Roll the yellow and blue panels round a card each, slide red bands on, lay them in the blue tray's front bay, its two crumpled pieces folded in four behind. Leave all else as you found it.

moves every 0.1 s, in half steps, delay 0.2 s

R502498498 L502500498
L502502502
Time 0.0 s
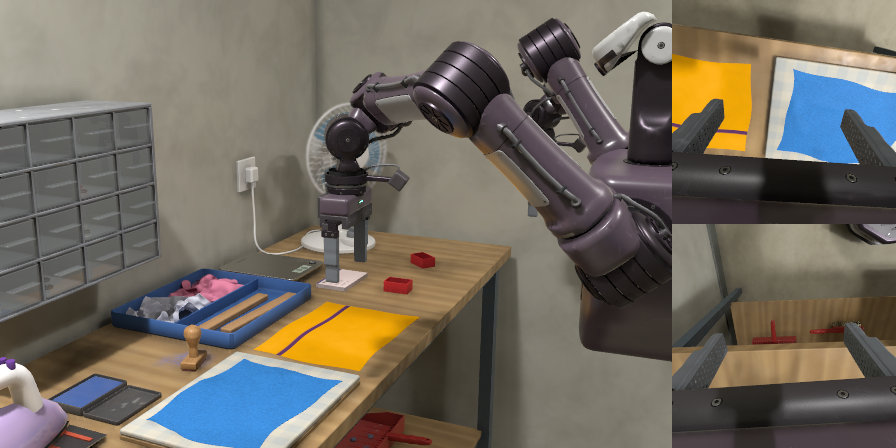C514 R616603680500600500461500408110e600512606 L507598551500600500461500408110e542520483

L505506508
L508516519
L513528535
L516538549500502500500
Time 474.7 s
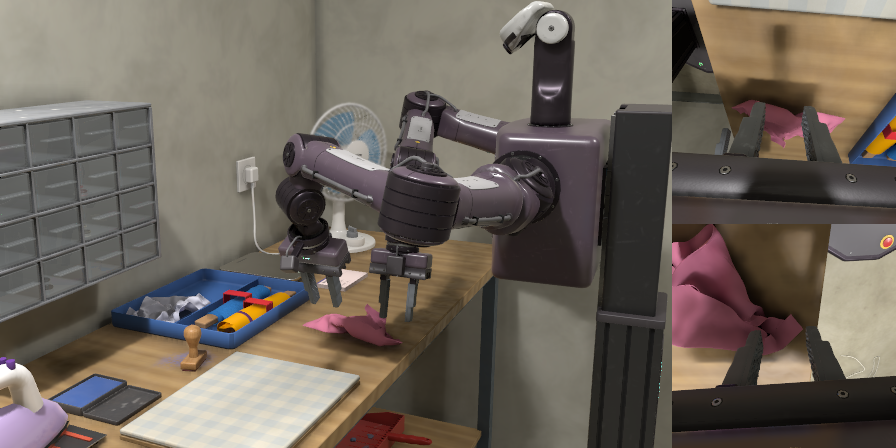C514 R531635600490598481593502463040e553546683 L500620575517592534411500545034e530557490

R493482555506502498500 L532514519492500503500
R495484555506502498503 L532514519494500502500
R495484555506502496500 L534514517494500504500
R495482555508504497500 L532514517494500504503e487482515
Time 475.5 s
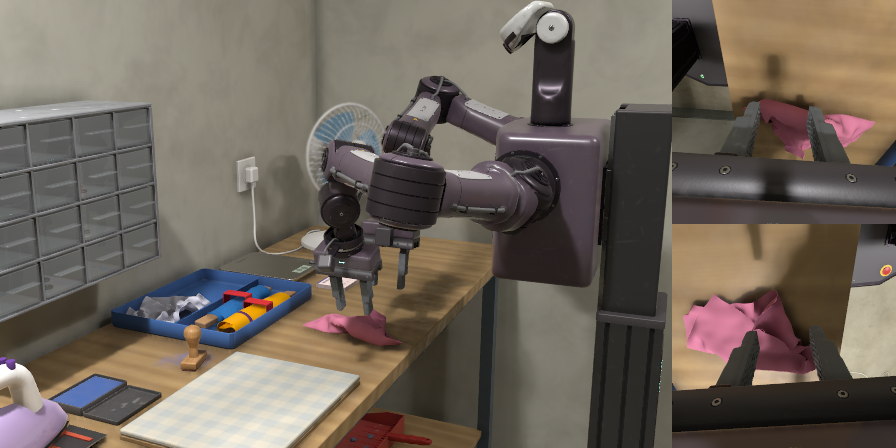C514 R527627622495599490591501459050e562540695 L512627582513596525411500545044e525552496

R501494512 L508500503
hold
hold
hold
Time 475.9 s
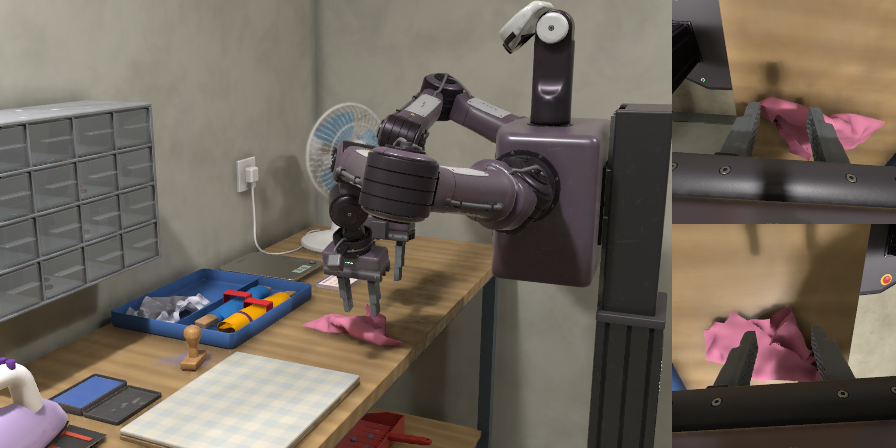C514 R526626627496600492591500458050e563539696 L514628584511597523411500545044e525551496

hold
hold
R500504496500500500497e497490488
R493510493502500500500e490488475
R485520485506500498500e477496462
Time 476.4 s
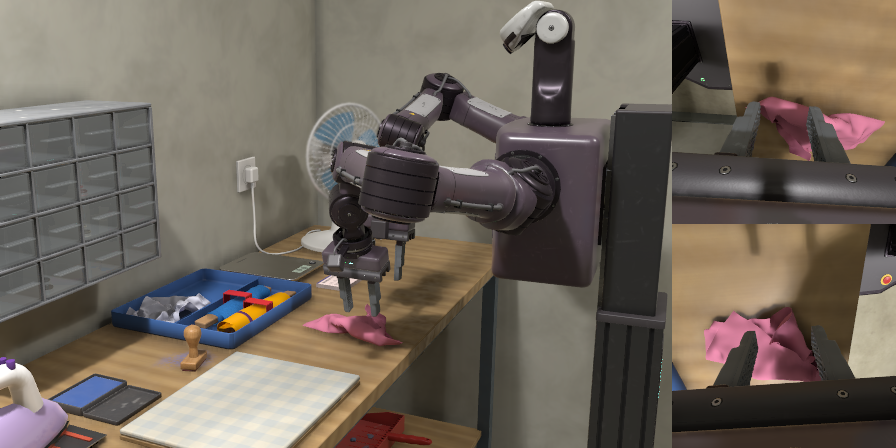C514 R526626626496600492591500458050e563538695 L514628584511597523411500545044e525551496

R480528478508500495492
R478534476510500495500
R482540477508500497500
R489544487
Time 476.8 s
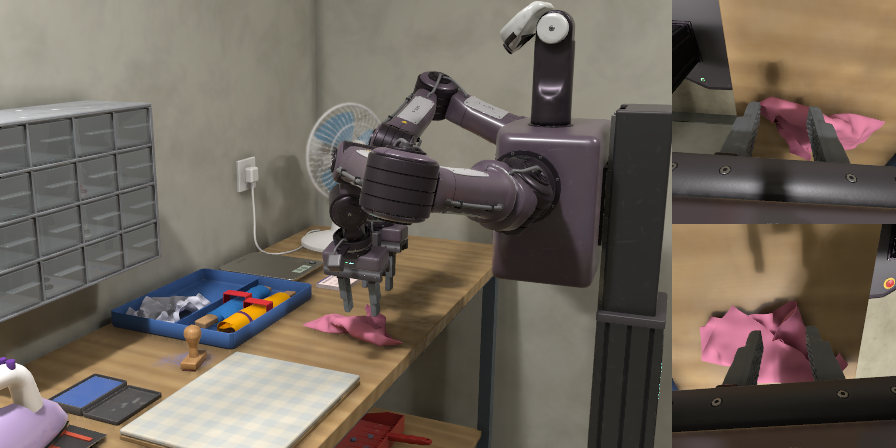C514 R521632622499600498591500458040e556539685 L514628584511597523411500545044e525551496

R496544494
R500534500
R502520500500500500500
R502508500
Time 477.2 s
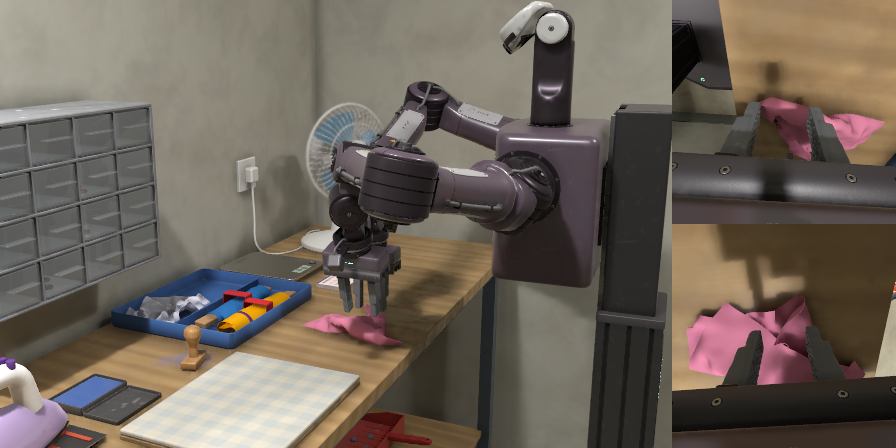C514 R520641620500600500591500458040e552544681 L514628584511597523411500545044e524551496

hold
hold
hold
R502498502500500500492
hold
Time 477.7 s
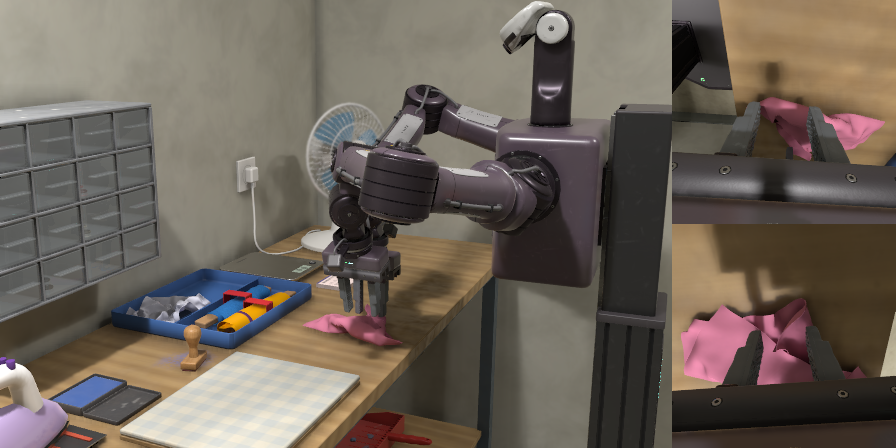C514 R519642620500600500591500458040e552545680 L514628584511597523411500545044e525551496

hold
hold
R502500500500500500492
hold
R504498500500500500492
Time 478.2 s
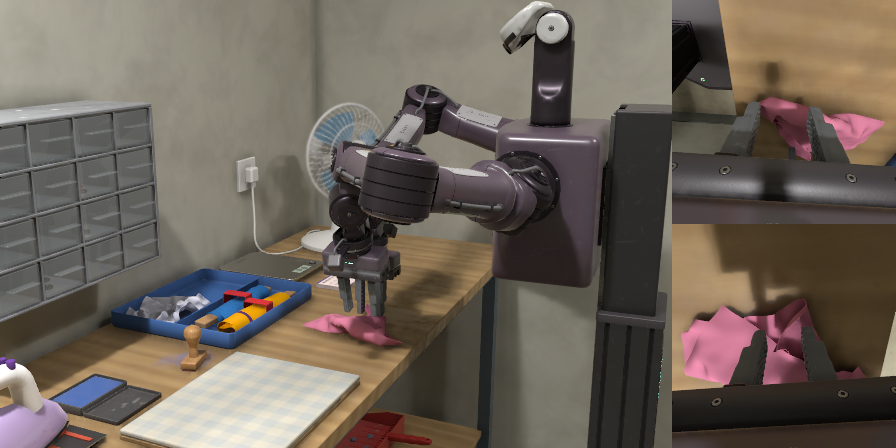C514 R519642620500600500591500458025e552545680 L514628584511597523411500545044e525551496

hold
R502498502500500502494
hold
R502500502500500500497
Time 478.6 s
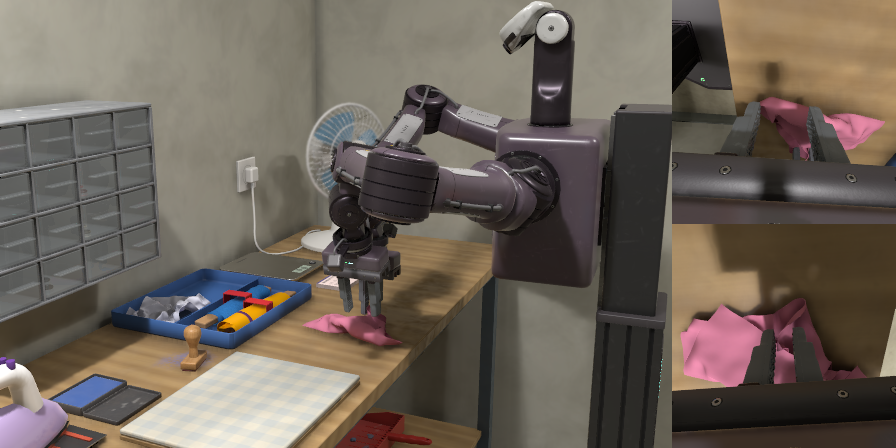C514 R519642620500600500591500458010e552545680 L514628584511597523411500545044e525551496

hold
R502498500500500500497
hold
hold
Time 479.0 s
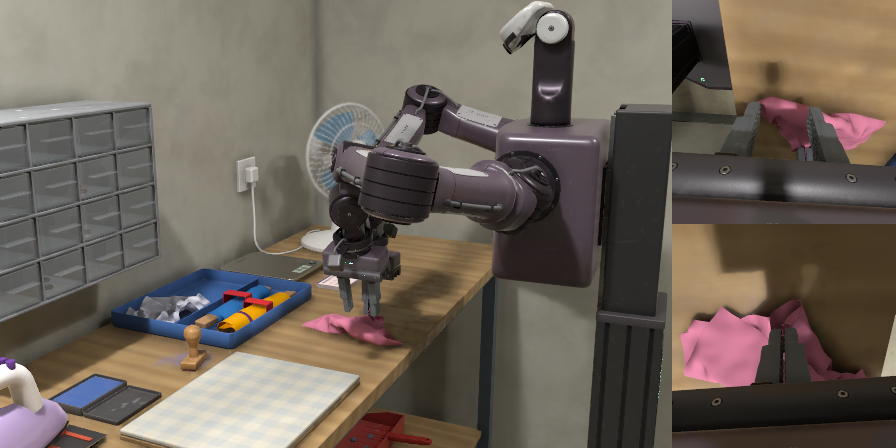C514 R519643620500600500591500458002e552545680 L514628584511597523411500545044e525551496

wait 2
R506494505
R509486513
R512474521
R516470529
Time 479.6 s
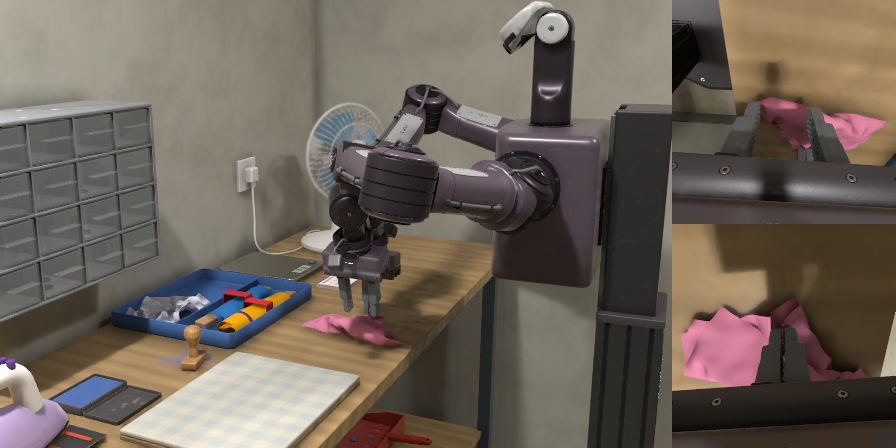C514 R520642620500600500591500458002e553544681 L514628584511597523411500545044e525551496

R521478536e523482532
R524490542e525486536
R526498544
R526504542
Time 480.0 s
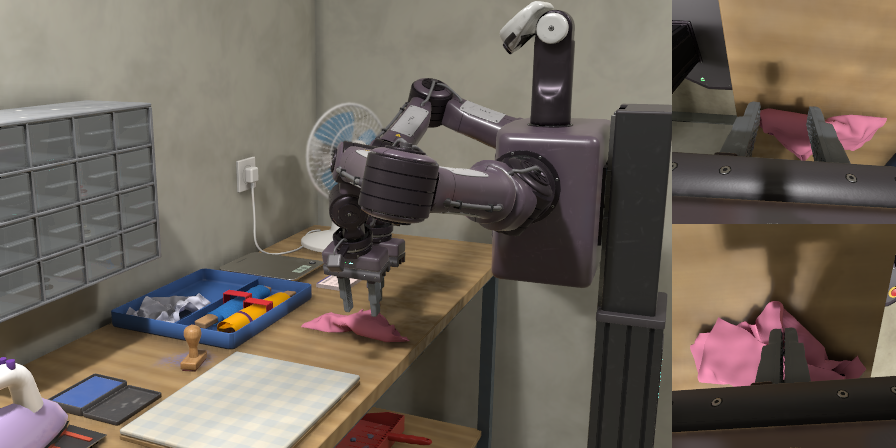C514 R523637627499600500591501458002e558540689 L514628584511597523411500545044e525551496

R519504535
R514502523
R509500509
hold
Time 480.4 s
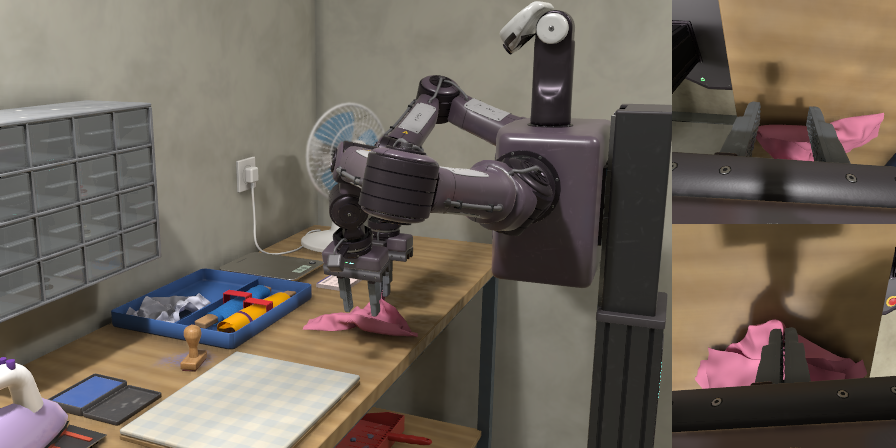C514 R527637635500600500591500458002e562541695 L514628584511597523411500545044e525551496

hold
R502498502
hold
hold
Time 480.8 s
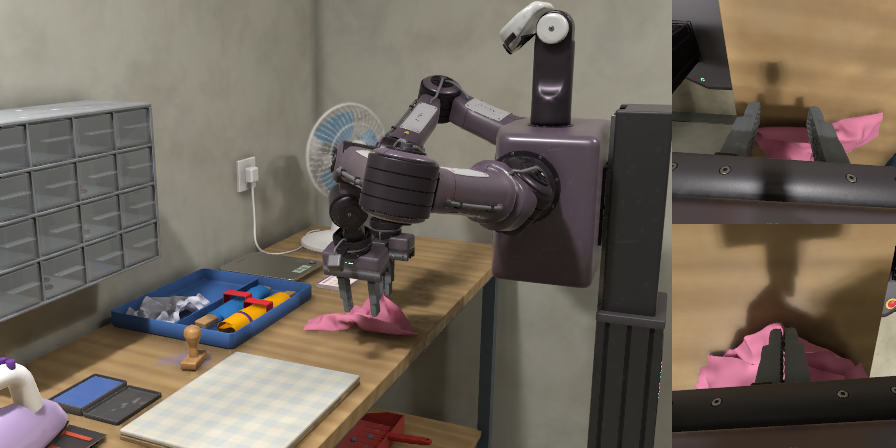C514 R528638636500600500591500458002e562541695 L514628584511597523411500545044e525551496

hold
R500490500498500502500 L500498502
R496478498496500504500 L498496502502500500500
R492462497493500507500 L494494504506500498500
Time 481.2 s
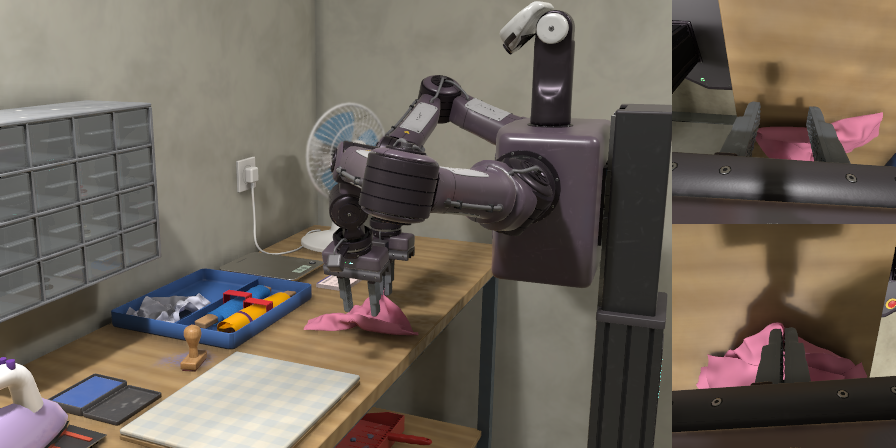C514 R528637636500600500591500458002e562540696 L514628584511597523411500545044e524551496

R490450495491500509500 L491492507508498497500
R488442495489500511500 L489488509510498497500
R486440495489500511500e530478518 L483486511512498497500
R484440497489502511500 L479486514514500497500
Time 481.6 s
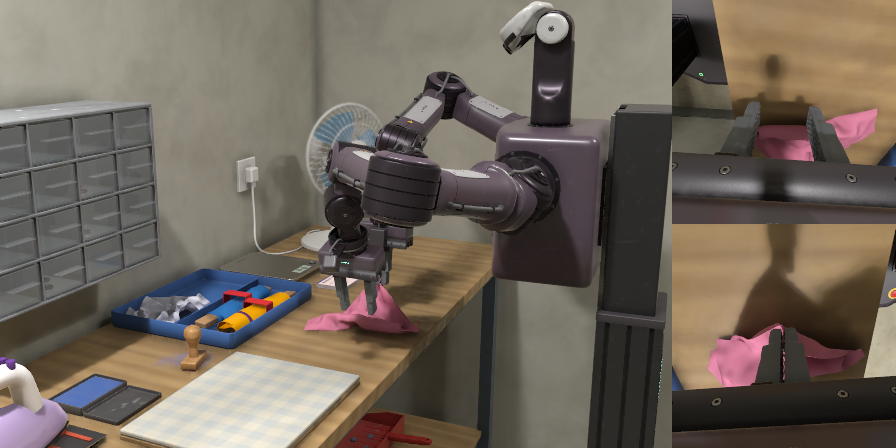C514 R525628635494600495591503458002e568537700 L512627585513595528410499544044e526553495

R484440499489502511500 L479486514514500497500
R484440503489500511500 L479484514514498497500
R484440505489500511500 L479484516514498497500
R484440505489502511500 L479484514514498497500
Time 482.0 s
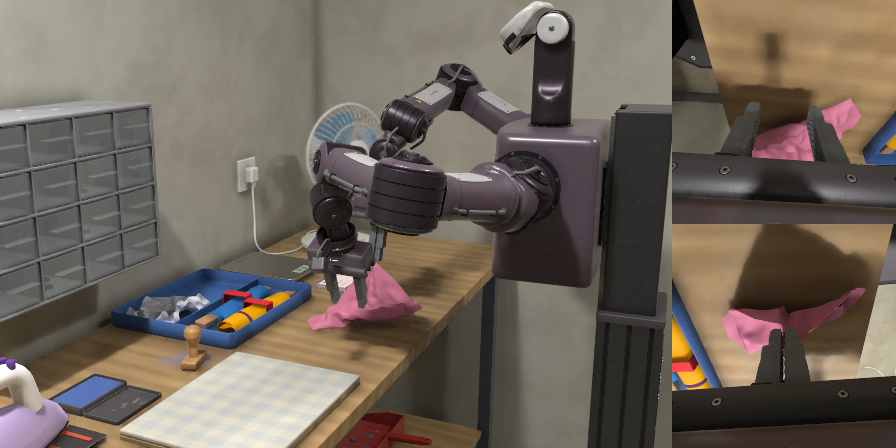C514 R521615634486598486590507457002e574534705 L507624587515592537410497543044e527555493

R484440505489502511500 L479484514516498497500
R484440505489502511500e529490516 L479484512516498499500
R486440505487502511500e531490515 L481486512514498497500
R486440505487502511500 L485488509510498497500
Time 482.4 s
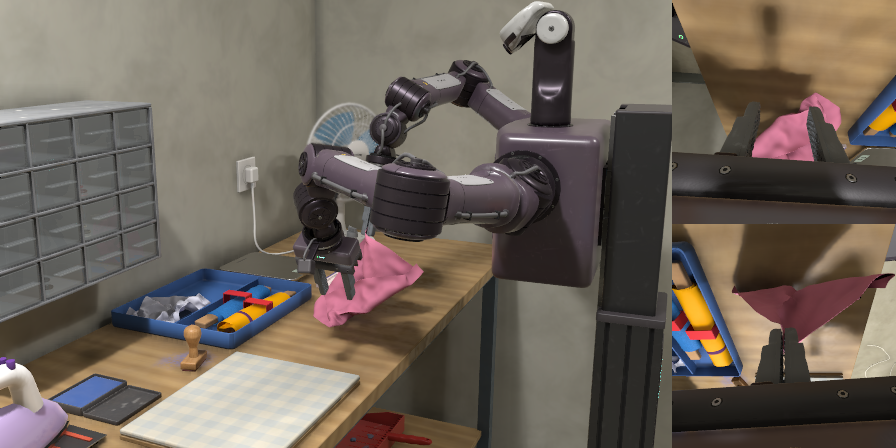C514 R517602635478595478589510456002e581532709 L502620590517586548409495542044e528557492

R486444505489500511500 L489490509508498499500
R488458505493500509500 L495492506506500499500
R494474502495500506500 L496496504
R500488500
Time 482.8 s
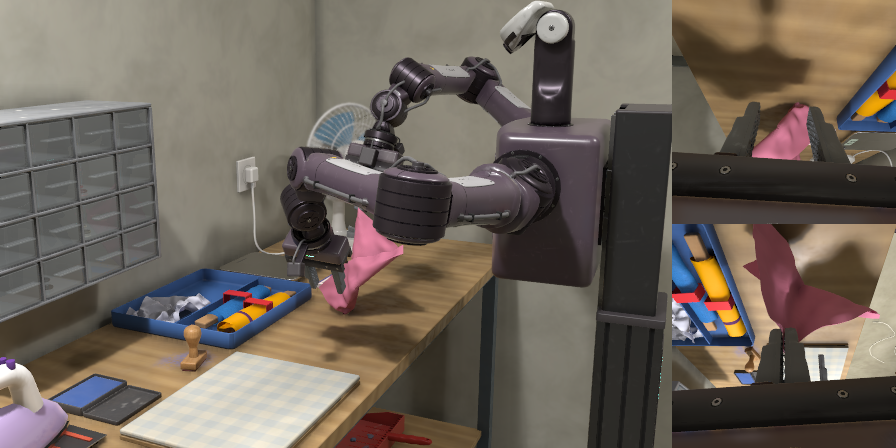C514 R514590636470591470588514454002e586531712 L498618592518582554409493540044e529557491

hold
L504498500
hold
hold
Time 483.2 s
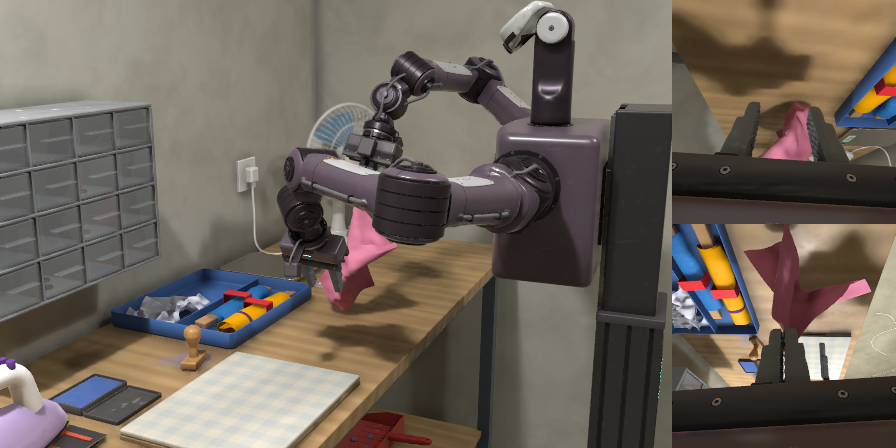C514 R513588636469590468587514454002e587531712 L498618593518582555409493540044e528557492

hold
hold
R502498502
hold
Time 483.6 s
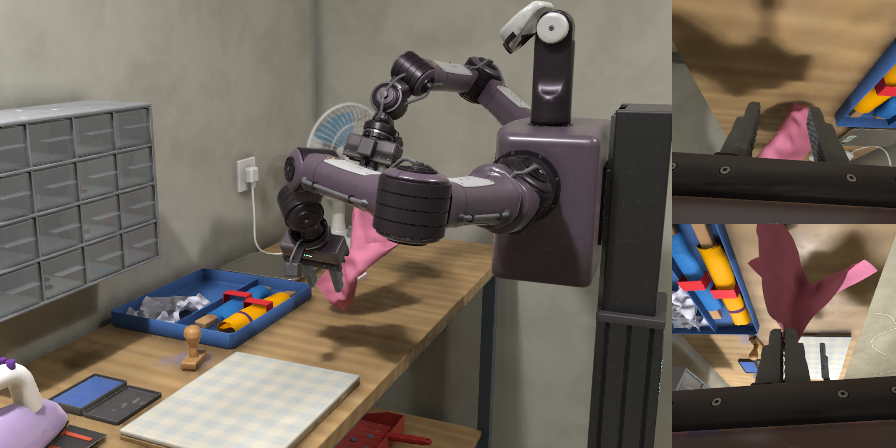C514 R513588636469590469587514454002e587531712 L498618592518582555409493540044e529557492

hold
hold
hold
hold
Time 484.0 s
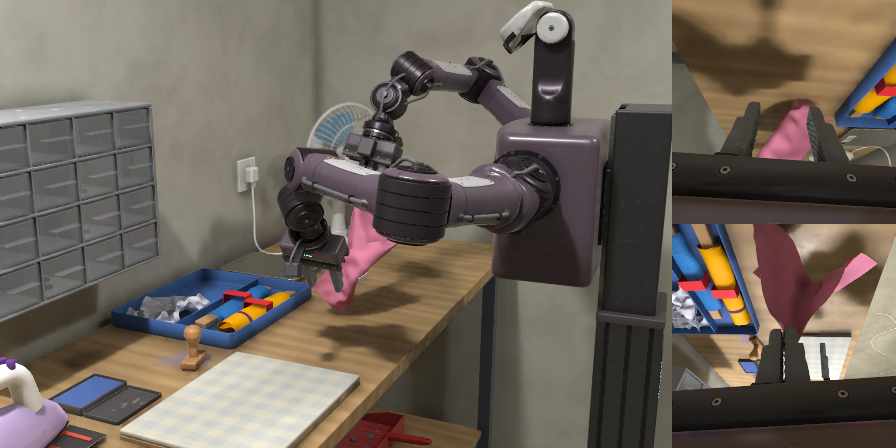C514 R513587636469590469588514454002e587531712 L498618592518582555409493540044e528557492

hold
hold
hold
hold
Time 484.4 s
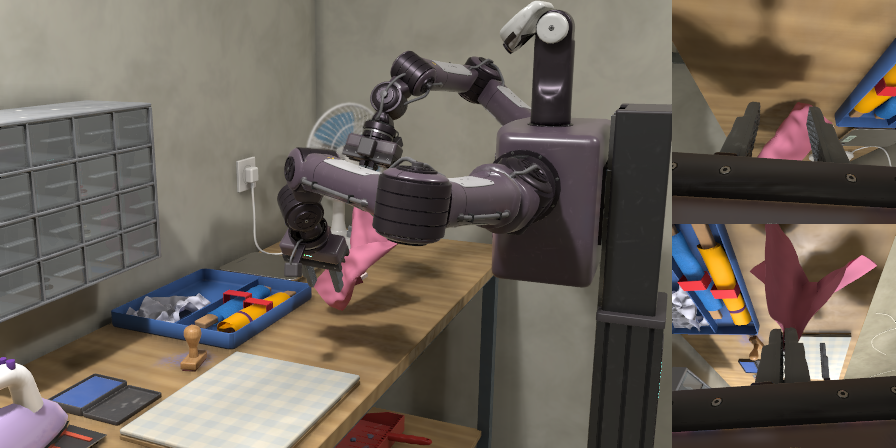C514 R513587636469590469588514454002e587531712 L498618592518582555409493540044e528557492

hold
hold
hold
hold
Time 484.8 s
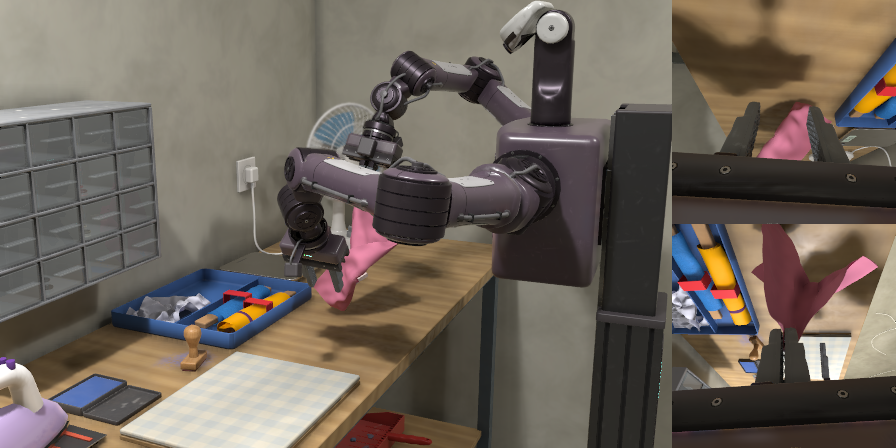C514 R513587636469590469588514454002e587531712 L498618592518582555409493540044e528557492

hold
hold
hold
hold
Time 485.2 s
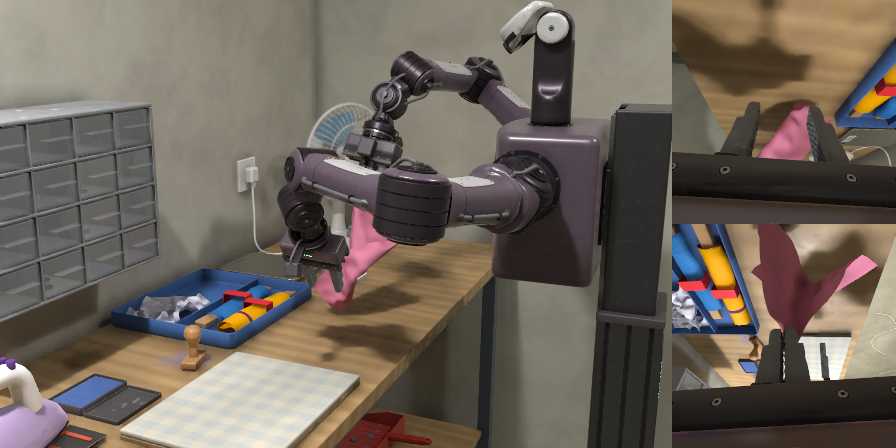C514 R513587636469590469588514454002e587531712 L498618592518582555409493540044e528557492

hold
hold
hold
R502498500502496502500
R504498500504490504500
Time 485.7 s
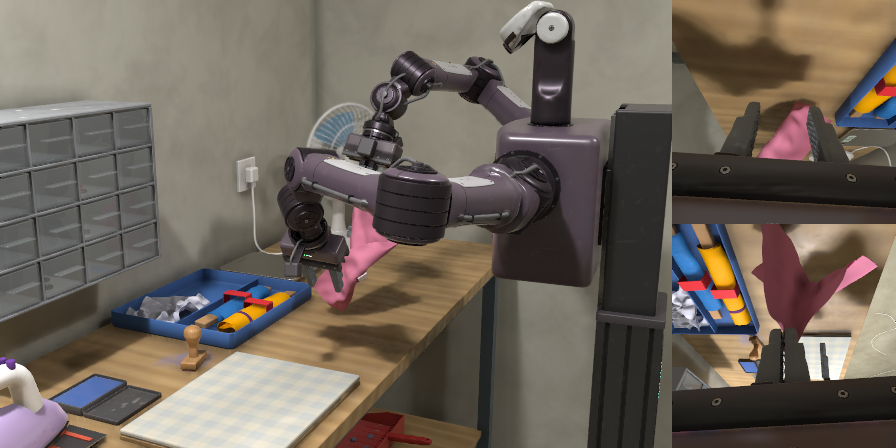C514 R513587636469590469588514454002e587531712 L498618592518582555409493540044e528557492

R504498502508480505500
R504498502513470507500
R502498502513468509500
R502498502513468511500
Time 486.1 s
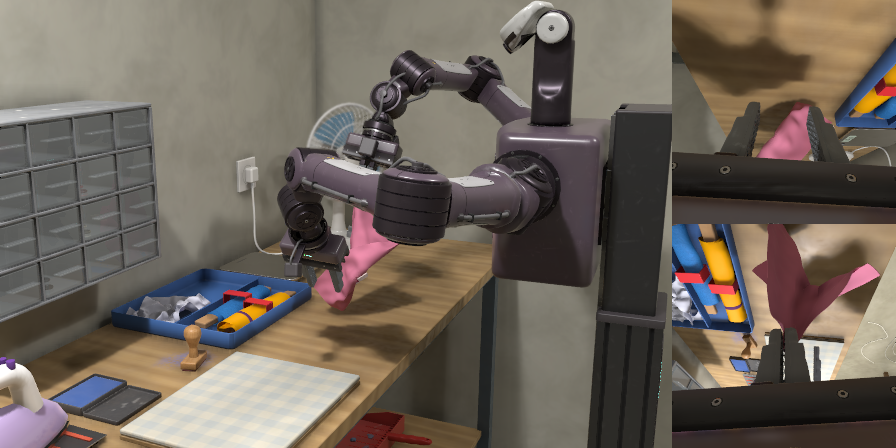C514 R513587636470590470593520468002e587530711 L498618592518582555409493540044e528557492

R504498502513466511500
R504498502515466509500e501484490
R504496502515466509500
R502496502513466509500
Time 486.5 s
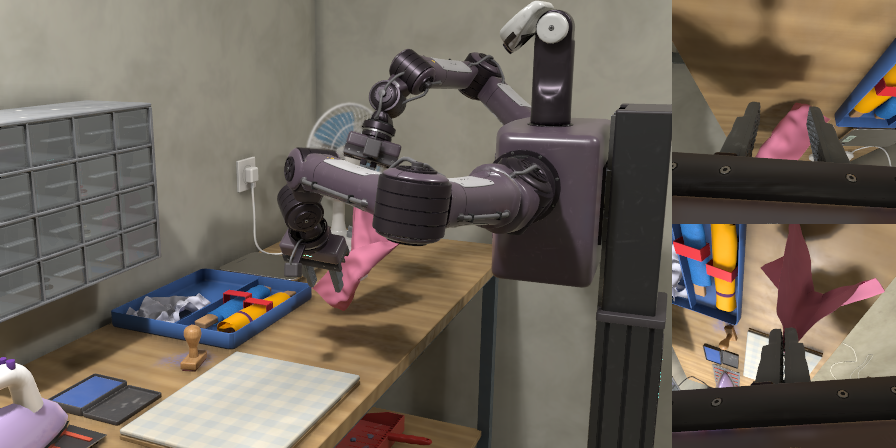C514 R513587637471591471596529495002e587528709 L498618592518582555409493540044e528557492

R502498502513466509500
R504498504513466509500 L502498502
R504498502513466509500
R504498502513466509500
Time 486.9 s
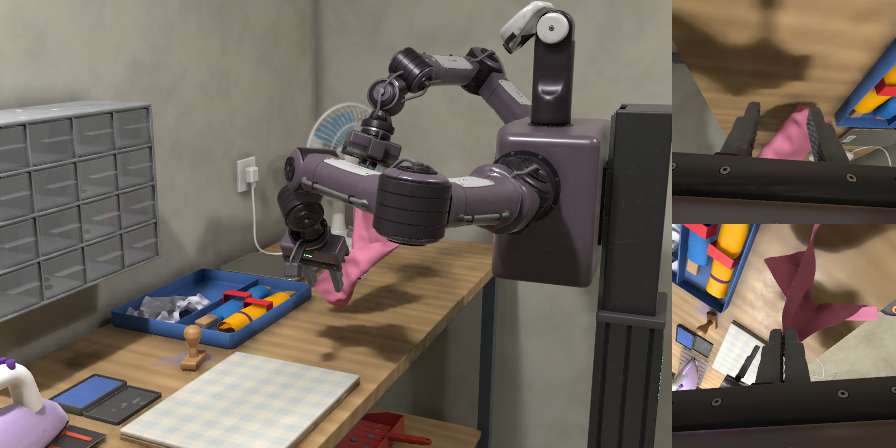C514 R513587637472592473591534523002e587526708 L498618592518582555409493540044e528557492

R502496502513466509500
R502496502513466509500e503484488
R504498502513466507500
R506498501513466507500
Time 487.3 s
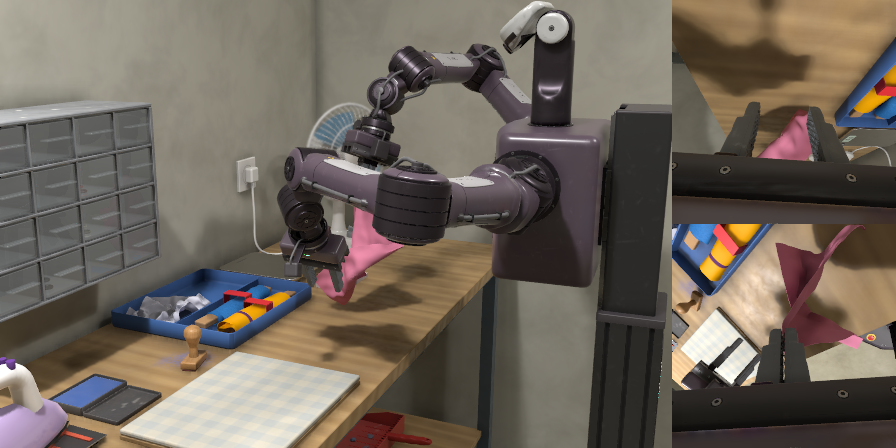C514 R513586637473593475580536549002e588523706 L498618592518582555409493540044e528557492

R506498501511464507500
R504498502510464505500
R504498502510464505500
R506498501511466507500
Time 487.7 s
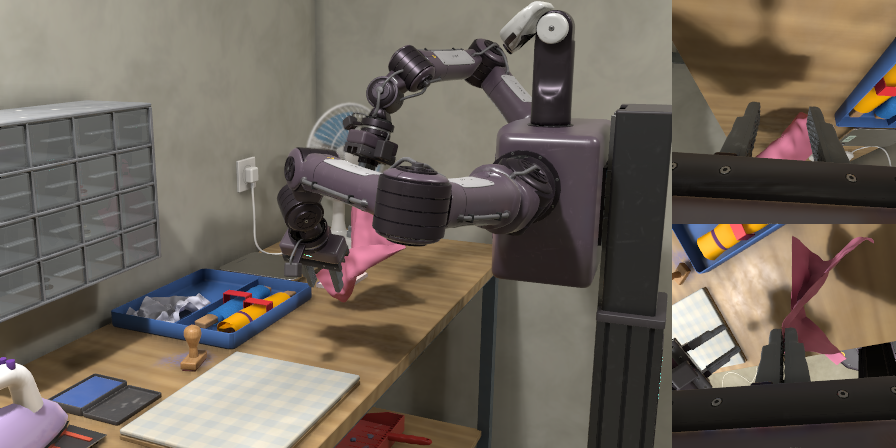C514 R514586637475594476562534571002e588521704 L498618592518582555409493540044e528557492

R506498501511466507500
R506498501510464505500
R504498502510464505500
R504498502513464507500e501484486
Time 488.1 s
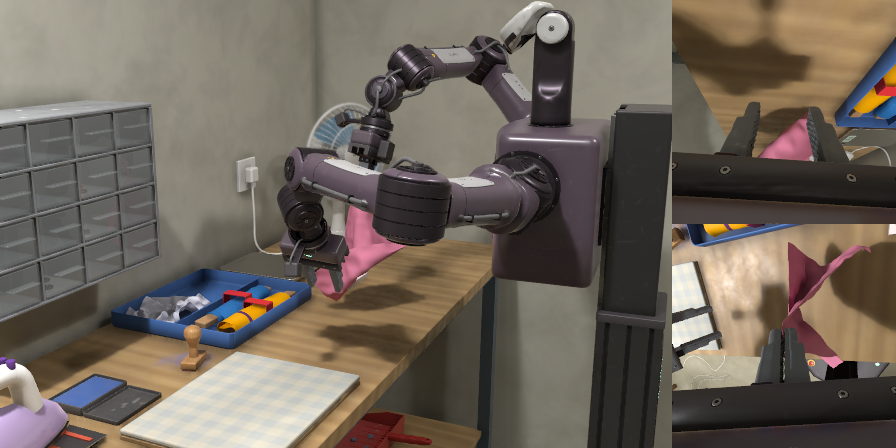C514 R514586637477595478539530587002e588519703 L498618592518582555409493540044e528557492

R504498502513464507500
R506498499510464505500
R504498502510466505500
R504498504510466505500
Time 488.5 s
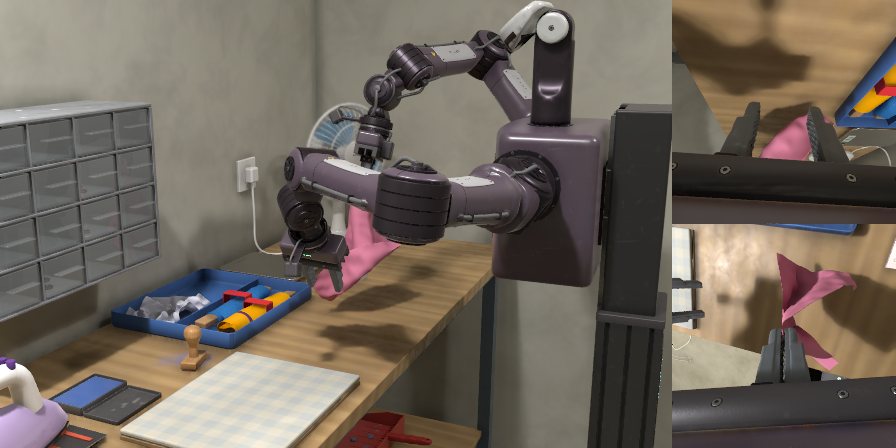C514 R515586637479596480512523597002e589516700 L498618592518582555409493540044e528557492

R504498502510464505500
R506498499508464505500
R506498499508464505500e503488486
R506498501510464503500
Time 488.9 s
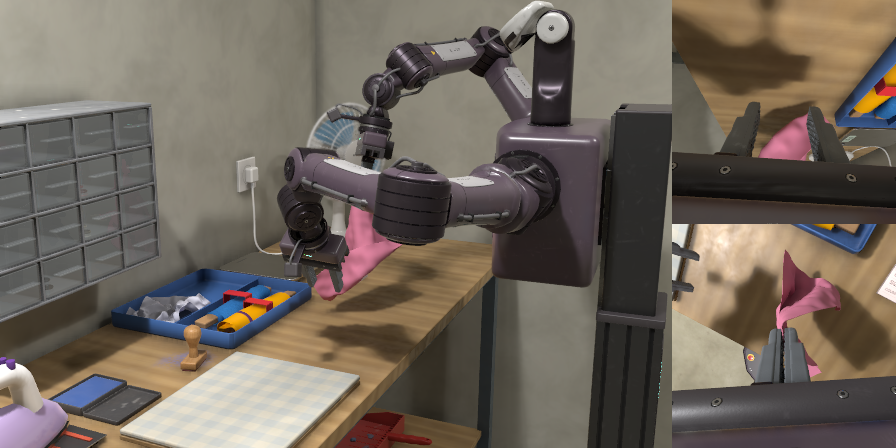C514 R515586637480596482485516598002e589514698 L498618592518582555409493540044e528557492

R504498502508464503500
R504500502508464503500
R504500502508464505500
R506498501508464505500
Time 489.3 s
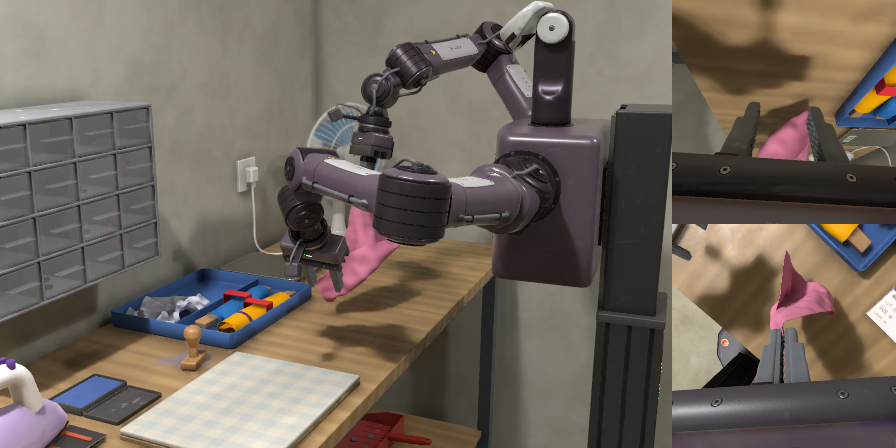C514 R515586637482597483458508590002e590512696 L498618592518582555409493540044e528557492

R506498501510464503500
R504498502510464503500
R504498500508464503500
R504500502508464503500
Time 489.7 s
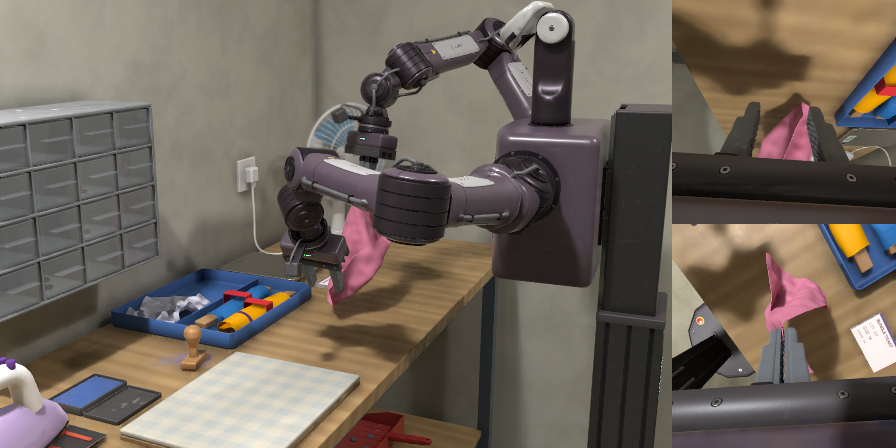C514 R516586637484598486435500576002e590510693 L498618592518582555409493540044e528557492

R504500502508464505500e505486484
R504498502508466505500
R506498501506474503500
R504498500504484502500
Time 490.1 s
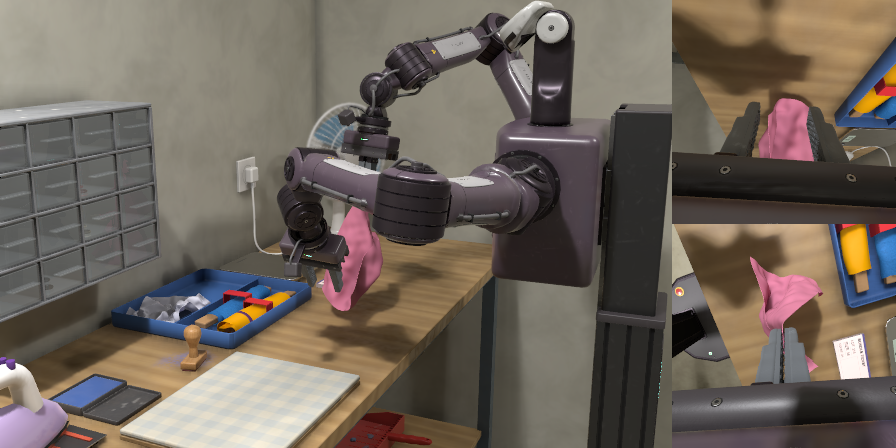C514 R516586638484598488417494556002e592507690 L498618592518582555409493540044e528557492

R502500502502492500500
hold
hold
hold
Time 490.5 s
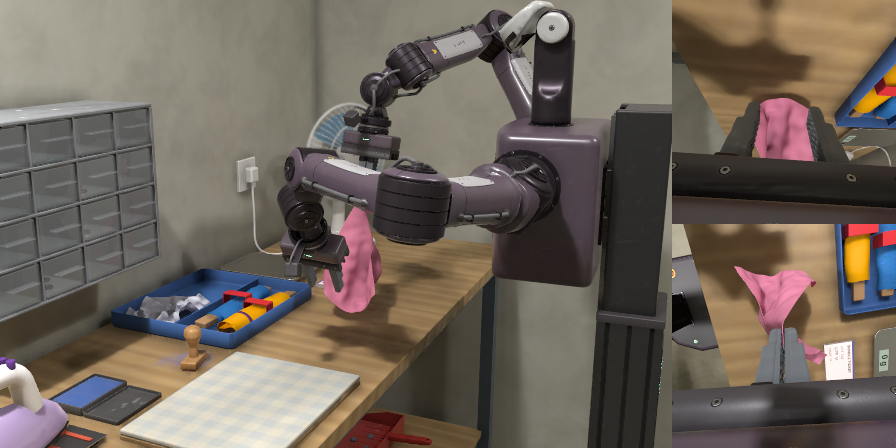C514 R516586638485598488413493549002e592506689 L498618592518582555409493540044e528557492

hold
hold
hold
hold
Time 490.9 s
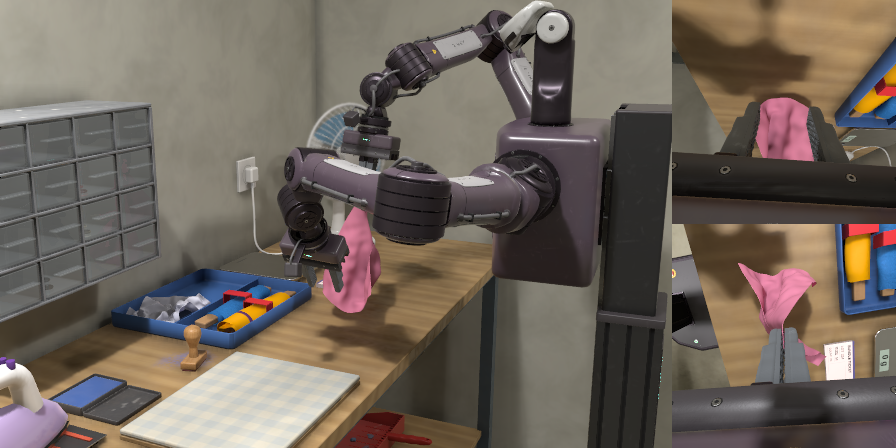C514 R516586638485598488413493549002e592506689 L498618592518582555409493540044e528557492

hold
hold
hold
hold
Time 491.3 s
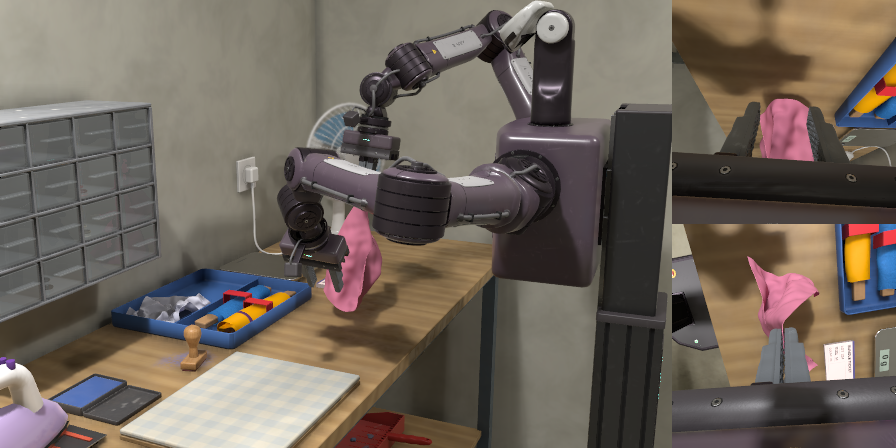C514 R516586638485598488413493549002e592506689 L498618592518582555409493540044e528557492

hold
hold
hold
hold
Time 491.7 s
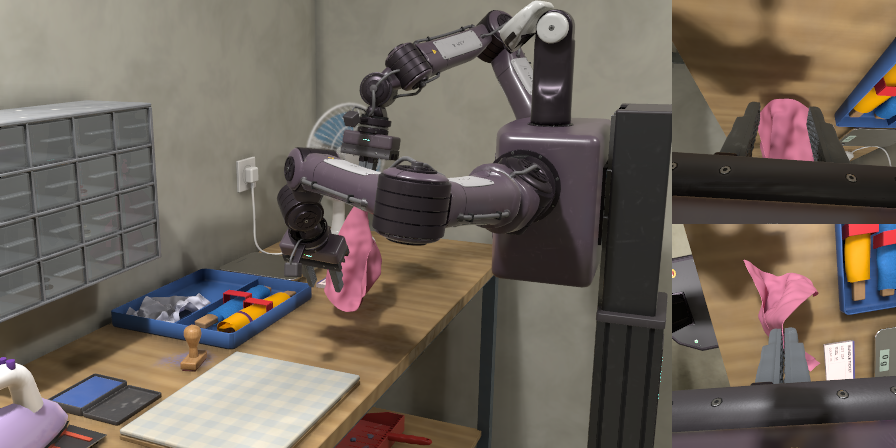C514 R516586638485598488413493549002e592506689 L498618592518582555409493540044e528557492

hold
hold
hold
hold
